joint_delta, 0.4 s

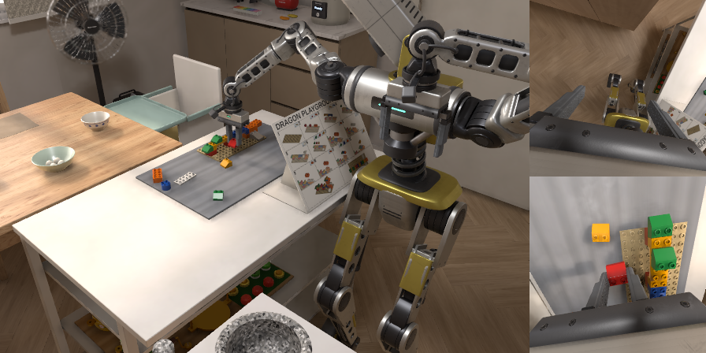R joints 73 129 -115 89 -77 53 -51, 30 -647 76, 0 0 -100, 8 -100 0, 30. L joints 144 42 -103 112 135 -98 69, 308 147 445, 0 0 -100, 0 -100 0, 110. Torso joints 410. Base. Camera 1193 533 924, -64 -57 -52, -66 75 -1

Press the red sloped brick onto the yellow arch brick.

R530458519292586592386470 L500499500499500500500500 B500500500
